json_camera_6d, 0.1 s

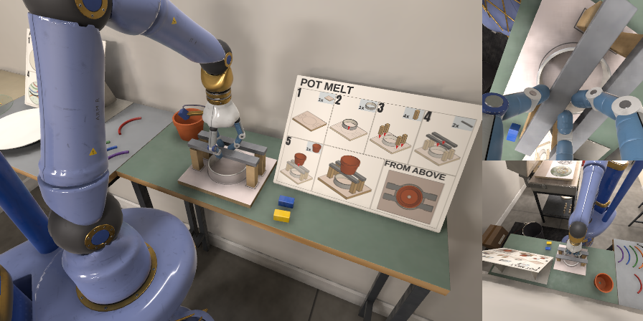R -47 -33 807, 4 76 65, 44 -59 67, 24, tips 0 -24 146, 14 11 143, -14 11 144. Base. Camera 606, -3 -76 -65
{"arm": {"position": [-0.047, -0.033, 0.807], "rotation": [-0.897, -0.261, 0.357, 0.441, -0.592, 0.674], "gripper": 0.024, "thumb": [0.000, -0.024, 0.146], "index": [0.014, 0.011, 0.143], "middle": [-0.014, 0.011, 0.144]}, "base": [0.000, 0.000, 0.000]}

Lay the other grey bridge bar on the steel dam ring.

{"arm": {"position": [-0.046, -0.030, 0.809], "rotation": [-0.897, -0.260, 0.357, 0.440, -0.593, 0.675], "gripper": 0.010, "thumb": [0.000, -0.012, 0.141], "index": [0.007, 0.004, 0.139], "middle": [-0.007, 0.003, 0.139]}, "base": [0.000, 0.000, 0.000]}
